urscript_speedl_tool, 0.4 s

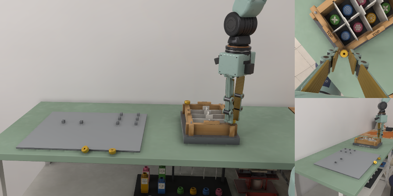R 322 420 1166, -1 100 0, 71 1 70, 34. Base. Camera 530, 0 29 96, 100 0 0

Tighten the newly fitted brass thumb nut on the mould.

speedl(in_tool([0.000, 0.000, 0.002, 0.00, -0.01, -1.32]), a=5)
rq_move(206)
set_base([0.000, 0.000, 0.000])
